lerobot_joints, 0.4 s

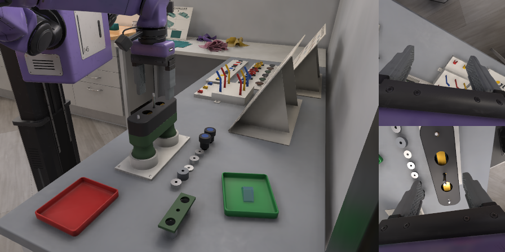R joints 152 67 37 126 -39 -99 7, 400 -277 1036, 1 0 -100, -95 31 -1, 72. L joints 142 40 68 124 100 99 -137, 344 98 1114, 0 0 -100, 0 100 0, 94. Torso joints 753. Base. Camera 546 -909 1269, -8 89 -46, 99 10 2
{"right_j1.pos": 152.0, "right_j2.pos": 66.6, "right_j3.pos": 36.8, "right_j4.pos": 126.1, "right_j5.pos": -39.3, "right_j6.pos": -99.5, "right_j7.pos": 6.5, "right_grip.pos": 76, "left_j1.pos": 141.8, "left_j2.pos": 40.1, "left_j3.pos": 68.1, "left_j4.pos": 124.0, "left_j5.pos": 99.5, "left_j6.pos": 98.6, "left_j7.pos": -136.9, "left_grip.pos": 100, "t1.pos": 752.8, "forward.pos": 0.0, "left.pos": 0.0, "turn_left.pos": 0.0}

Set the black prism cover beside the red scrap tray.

{"right_j1.pos": 147.1, "right_j2.pos": 67.9, "right_j3.pos": 34.1, "right_j4.pos": 128.7, "right_j5.pos": -48.2, "right_j6.pos": -93.0, "right_j7.pos": 5.6, "right_grip.pos": 76, "left_j1.pos": 141.9, "left_j2.pos": 40.1, "left_j3.pos": 68.1, "left_j4.pos": 124.0, "left_j5.pos": 99.5, "left_j6.pos": 98.6, "left_j7.pos": -136.9, "left_grip.pos": 100, "t1.pos": 752.9, "forward.pos": 0.0, "left.pos": 0.0, "turn_left.pos": 0.0}
